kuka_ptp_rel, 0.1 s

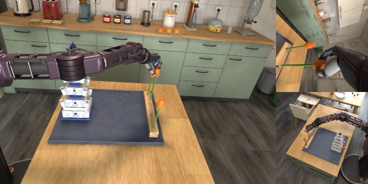R joints 97 30 -97 54 87 -35 -24, 746 -171 1098, 48 -22 -85, 68 70 21, 25, tips 13 21 104, 20 58 105, 6 58 105, -8 35 47, -18 35 43. Torso joints 687. Base. Camera 294 -925 1534, 37 76 -54, 92 -38 9

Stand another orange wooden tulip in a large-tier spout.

PTP_REL {A1 0.36, A2 1.94, A3 1.37, A4 3.92, A5 2.16, A6 -1.70, A7 -3.18}
GRIP(10.0)
